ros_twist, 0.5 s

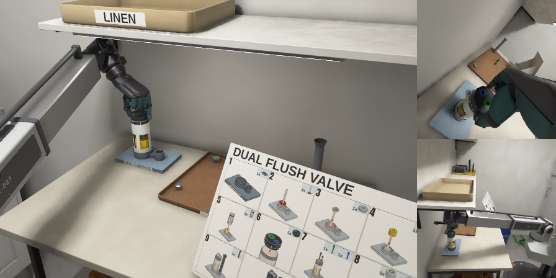R 712 396 166, 0 0 -100, 44 -90 0, 32, tips 15 10 122, 15 83 123, 7 32 70, -7 28 65, -16 31 57. Base. Camera 119 -657 661, 57 69 -44, 76 -65 -1

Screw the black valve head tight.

twist: {linear: {x: 0.003, y: 0.001, z: 0.000}, angular: {x: -0.01, y: 0.01, z: 1.70}}
gripper: {position: 0.041}
thumb: {thumb_x: 0.002, thumb_y: -0.008, thumb_z: 0.000}
index: {index_x: 0.000, index_y: 0.013, index_z: 0.000}
middle: {middle_x: 0.000, middle_y: 0.004, middle_z: 0.020}
ring: {ring_x: -0.002, ring_y: 0.001, ring_z: 0.015}
little: {little_x: -0.003, little_y: 0.002, little_z: 0.018}
cmd_vel: {linear: {x: 0.000, y: 0.000}, angular: {z: 0.000}}
